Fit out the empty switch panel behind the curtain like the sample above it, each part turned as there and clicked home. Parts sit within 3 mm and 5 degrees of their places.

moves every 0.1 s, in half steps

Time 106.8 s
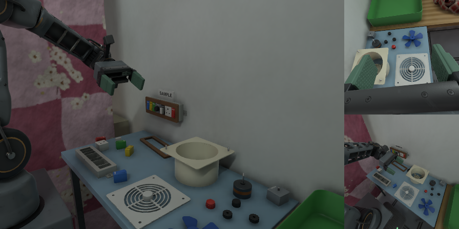C516 R470520415566542438431502428094e405470374

hold
B495500495
B482500484
B466501471
R497498495 B458501464
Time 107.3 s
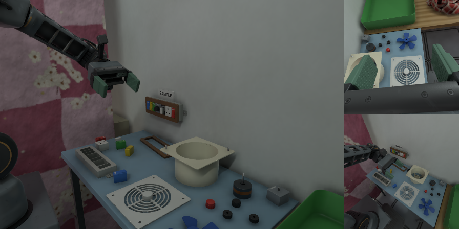C516 R466520405563542434427502432094e400470369

B462501467
B477501480
hold
hold
R501500502
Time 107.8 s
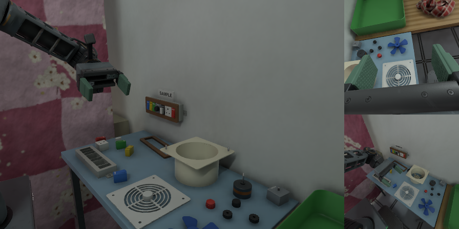C516 R462521396559542431424502435094e392470362

hold
R498500499
hold
hold
hold
R500498506502496501460
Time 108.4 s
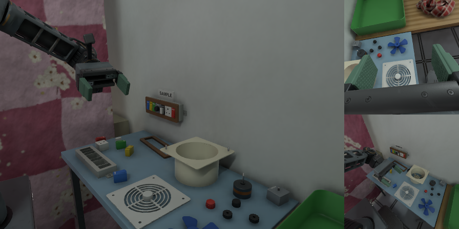C516 R462520396559542432424502435094e392470362

R500496513506490502460
R501496525507480504460
R502498534508474509500
R501500544509468511460
R502502549510464509462
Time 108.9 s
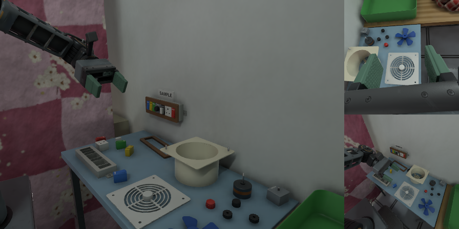C516 R462520403568550446437503422068e390470359

R501502551508462509500
R501502551508462509500
R499502552506462508500
R499500552506462508500
R498500554504462507500
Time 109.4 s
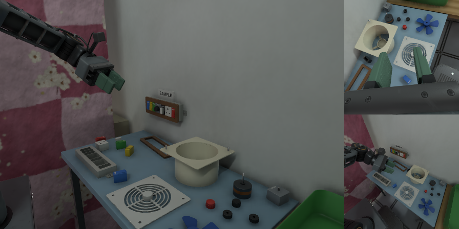C516 R462520417578557474466504406039e389470356

R500502556505462506500
R498502556503462505500
R498500556503462503500
R498500556503460503500
R499502558504460501500
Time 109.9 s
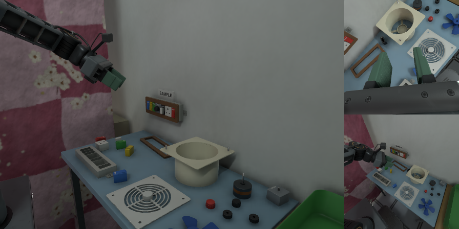C516 R462520431579561503500506400039e388470355

R498500560502460501500
R496500560501462498500
R496502560501462498500
R496506561501460498500
R496510561501460498500
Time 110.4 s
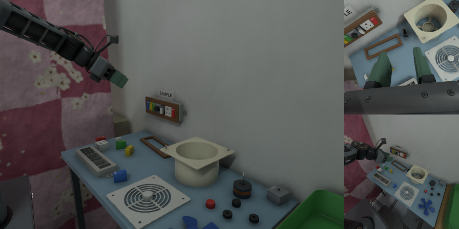C516 R461521447574560531535506406039e390470358

R494514561499462496500
R495520559499462496500
R496528561497462495500
R496538560497462495500
R494550561497460497500
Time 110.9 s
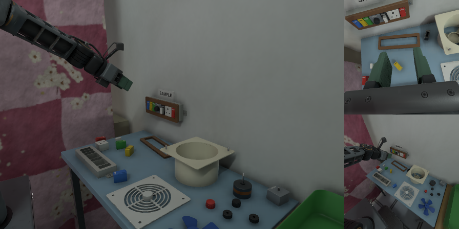C516 R460527463562558553564502423039e393471365

R493564558494460498500
R494576555494462498500
R494592548492466500500
R493602542491468501500
R494608534491470503500
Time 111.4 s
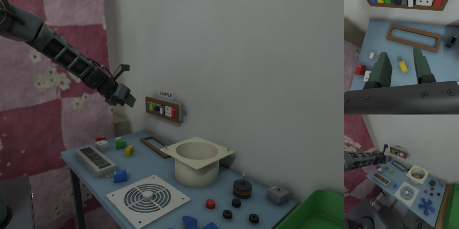C516 R458548477542562566586497448039e402475380

R494612525492474506500
R495612517492478506500
R496610513494480505500
R497600510496482505500
R497586503496484505500
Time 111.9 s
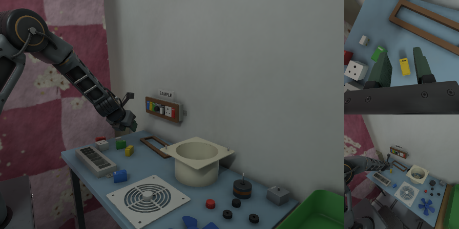C516 R457576482526567569594498467039e412485395

R498568499496488505500
R498552499497492503500
R498530499
hold
hold
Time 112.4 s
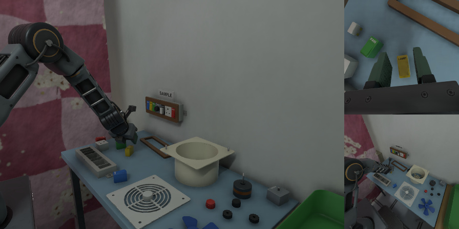C516 R456588482519569569596500473039e417491400

hold
R498514501
R497526503500500500492
R498534501
R498530499
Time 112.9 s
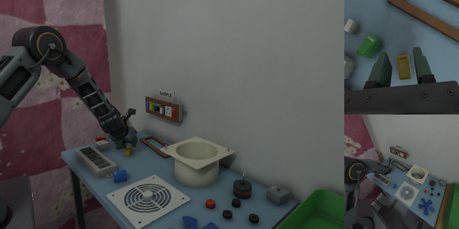C516 R456592483519570569596500473039e418493402

R500518500
R500506500
hold
R501500498500500500469
R500500500
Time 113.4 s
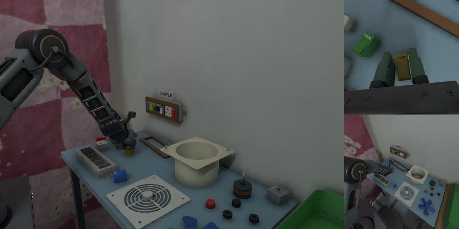C516 R456595483519569569596500473022e418494404

hold
hold
hold
hold
R500486500
R496474499499502502500
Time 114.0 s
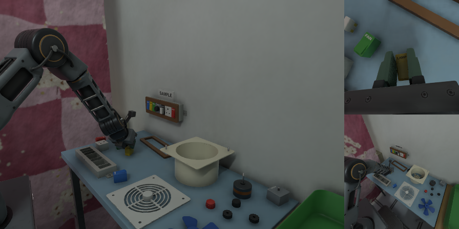C516 R456593483519569569596500473020e418494403

R482462497496508505500
R464458493493514510500
R452464492488520511500
R443478489486524512500
R441490488484524510500
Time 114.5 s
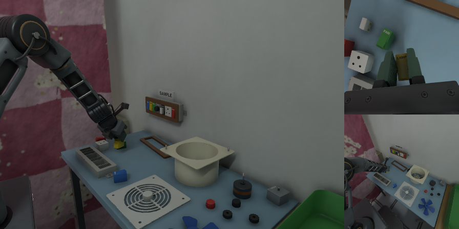C516 R445585481523577560590505458020e409486398

R441494488486524506500
R441498488489526501500
R443500489492526498500
R442500491495528494500
R443500489499526491500
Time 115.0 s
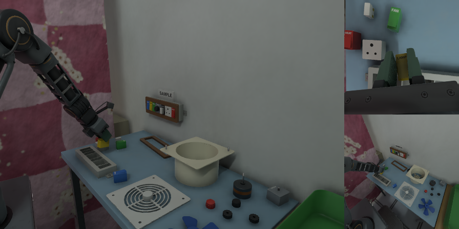C516 R430584478536581547578501438020e399483398

R444500491504524489500
R444498491508524488500
R446498492512522489500
R452500492514516490500
R466502496511510491500
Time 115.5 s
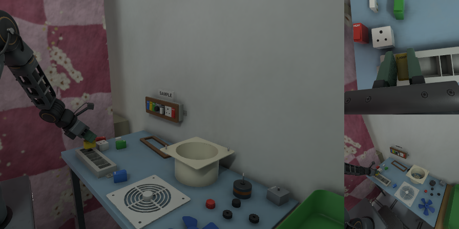C516 R416584476552572546566500425020e390483399

R478506497508506494500
R490508499
R496510499
hold
hold
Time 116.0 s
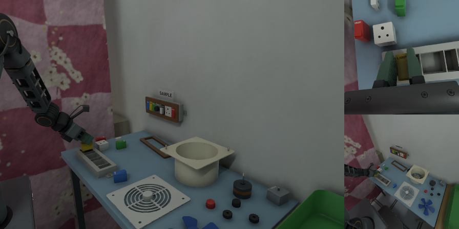C516 R414585476554570547565500424020e388484401

hold
R500506500500502500500
R499512502501504498500
R499516504
R499514502
R500514500
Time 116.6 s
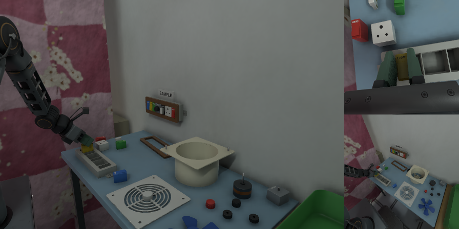C516 R414588477556569546563500423020e387486403

R502514499
hold
hold
R502510501
R502518501
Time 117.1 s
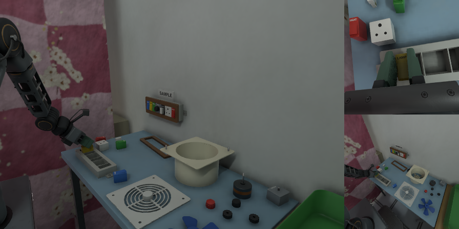C516 R414590476556569546564500423020e387487404

R502524501
R502524501
R502528501
R502534501
R502526501
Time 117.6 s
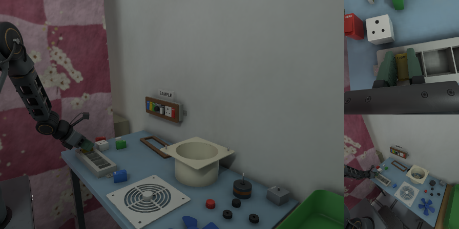C516 R414593476556568546563500423021e387489407

hold
hold
R502514501
R502504501
R502500501
R502496501
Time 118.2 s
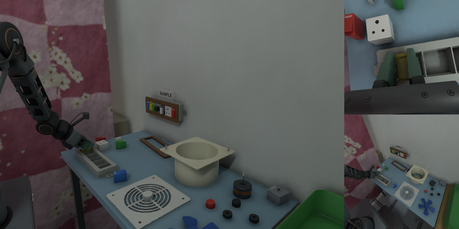C516 R414593476556569546563500423020e387489406

hold
hold
R502496501500500500510
R500496500500500500508
hold
hold
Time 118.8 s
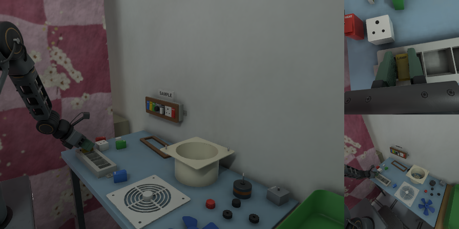C516 R414592477556569546563500423027e387489406

hold
hold
R501500498
R501490498
R504478501
R515474511500502500500
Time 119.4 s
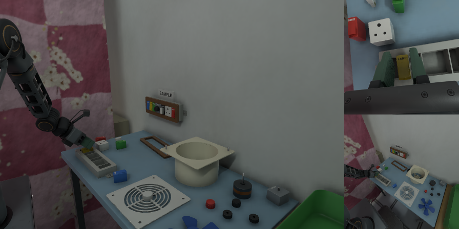C516 R415589477556569546563500423028e387487405

R533476523501504498511
R555486540503508497500
R572494551503510497500
R581498558503510497500
R582498559504510495500
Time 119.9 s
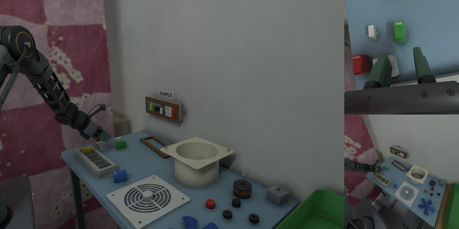C516 R431587488561567543557500418039e393491409

R579500556504510495500
R573502549503510497500
R552504537503506497500
R531504522501504496500
R514504510501502498500
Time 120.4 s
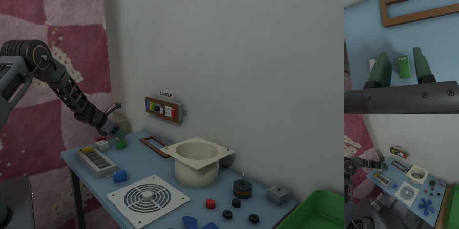C516 R445587498566564540552500415039e400500416

hold
hold
hold
R496512501
R494526500500502500491
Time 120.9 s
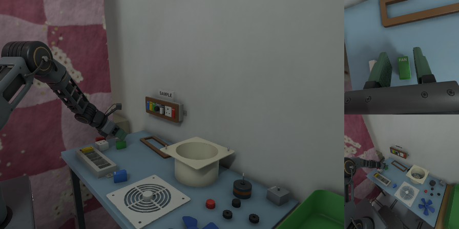C516 R445589498566564540552500414039e400500416

R496534501
R498530501
R500518500
hold
hold
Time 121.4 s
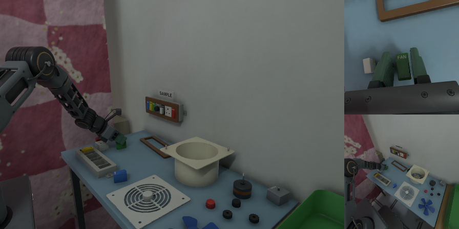C516 R445594498566564539551500414030e400504419

R500498500500500500470
hold
R500500500
hold
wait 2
R500486500
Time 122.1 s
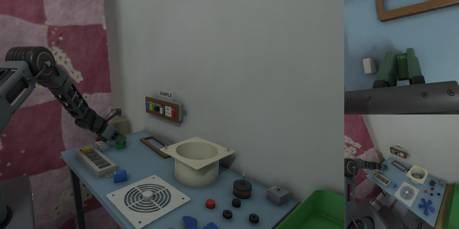C516 R445594498566564539551500414020e400504419

R499470498
R489448488500498500500
R475438473500494500500
R455440455500492500500
R439458440500490500500
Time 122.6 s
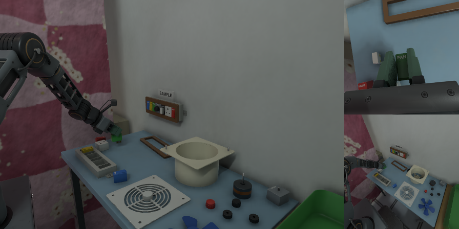C516 R439582493564564542554500416020e397493411

R430478428500488500500
R425492425499488502500
R429502426498490501500
R436508435498490499500
R454514452
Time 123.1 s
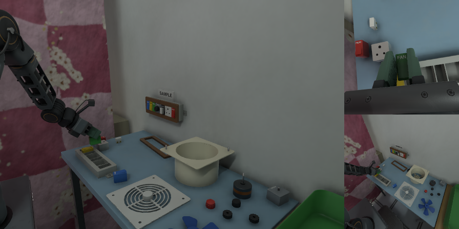C516 R421580475560564548563500422020e390482398

R475518473500496500500
R491518489
R497514497
hold
R500502500
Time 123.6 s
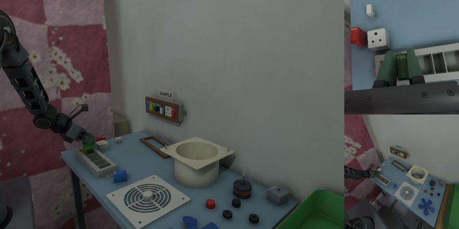C516 R418583472559564549564500423020e388483398

hold
hold
R500510500
R500520500
R500524500
R500522500
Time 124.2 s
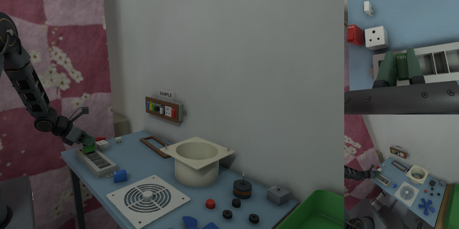C516 R418586472559564549564500423020e388484400

R500520500
R500516500
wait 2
R502502501
hold
R500502500500500500510
R500502500500500500508
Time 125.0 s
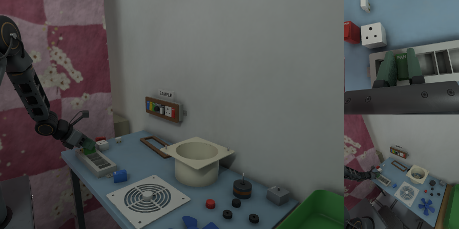C516 R418589472559564549564500423020e388486403

hold
hold
hold
hold
R502498501
R502490501
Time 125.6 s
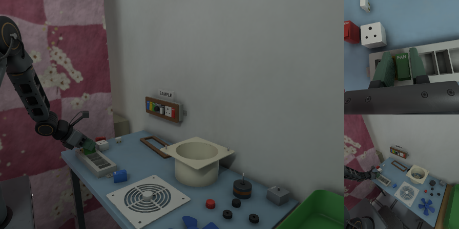C516 R418590472559564549564500423028e388486403

R500482500
R498478499
R500482500
R500488500
hold
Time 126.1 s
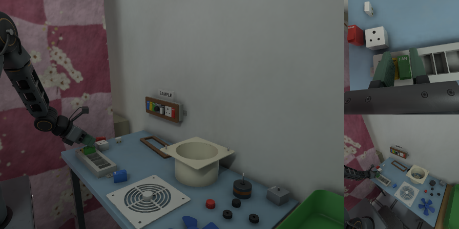C516 R418585472559564549564500423028e388484400

hold
R500500500500500500472
hold
hold
hold
hold
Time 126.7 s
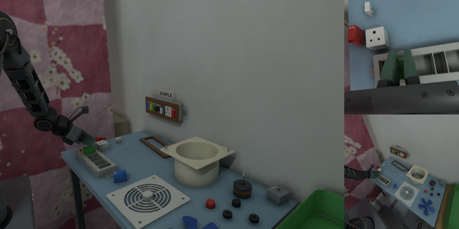C516 R418585472559564549564500423007e388484400

hold
hold
hold
R500502500
R500512500
R500522500
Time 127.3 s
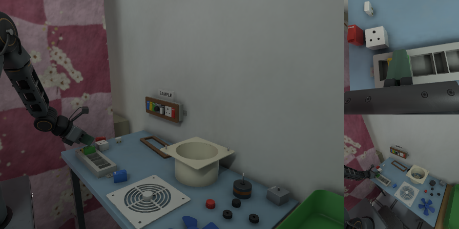C516 R418586472559564549564500423000e388484400

R500528500
R501532498
R501534498
R501538496
R501530498
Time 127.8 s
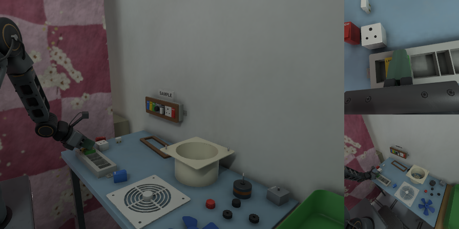C516 R418590472560562550564501423000e388487404

R499530496
hold
hold
R500518494
R501506496
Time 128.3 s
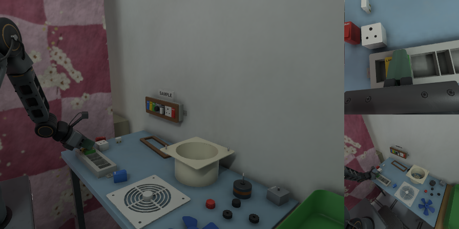C516 R418590472560563550564501423000e388487404

R503492509
R506480527497500503540
R512478556499498502540
R518488579500498500540
R521498590500500500540
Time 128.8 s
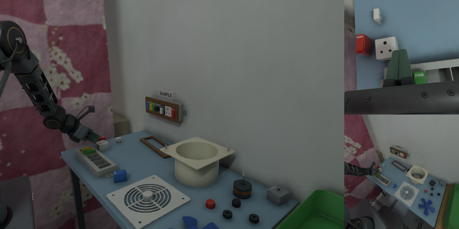C516 R421587485559564549564500424004e389488406

R518500585500500500540
R512504562500498500540
R509506540500498500540
R503504518500500500537
hold
